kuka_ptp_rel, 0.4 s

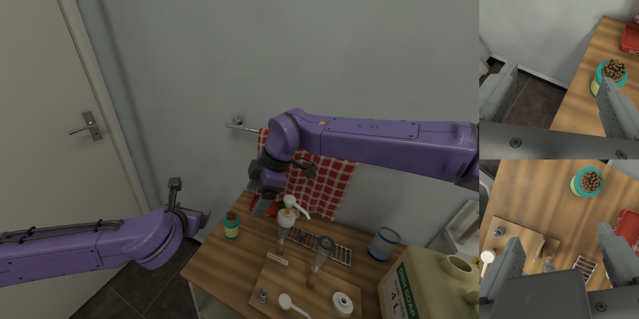R joints 148 25 51 95 124 78 110, 496 -54 264, 12 28 -95, 99 6 15, 80. L joints 112 54 81 135 22 91 47, 512 125 206, 83 -7 -55, -18 -97 -15, 84. Torso joints 563. Base. Camera 141 -3 589, 87 -3 -50, -3 -100 0

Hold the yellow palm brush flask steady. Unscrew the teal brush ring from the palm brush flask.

R: PTP_REL {A1 -6.60, A2 -16.30, A3 -5.53, A4 -15.12, A5 2.24, A6 4.94, A7 24.79}
L: PTP_REL {A1 -6.13, A2 -12.00, A3 -8.27, A4 -2.43, A5 -21.81, A6 6.45, A7 15.66}
